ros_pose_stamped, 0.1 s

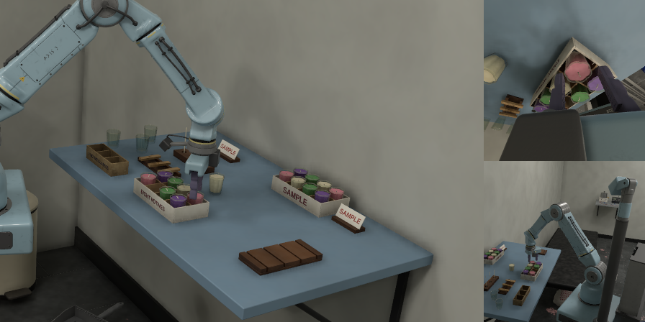R 565 -73 67, 0 0 -100, -46 -89 0, 47. Base. Camera 20 -1760 806, 34 87 -35, 94 -32 11
pose: {position: {x: 0.5651, y: -0.0729, z: 0.0671}, orientation: {x: -0.972, y: 0.236, z: -0.001, w: 0.000}}
gripper: {position: 0.0470}
base: {forward: 0.0000, left: 0.0000, turn_left: 0.000}

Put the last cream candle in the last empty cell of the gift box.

pose: {position: {x: 0.5761, y: -0.0558, z: 0.0870}, orientation: {x: -0.977, y: 0.213, z: 0.000, w: 0.000}}
base: {forward: -0.0002, left: 0.0000, turn_left: 0.000}
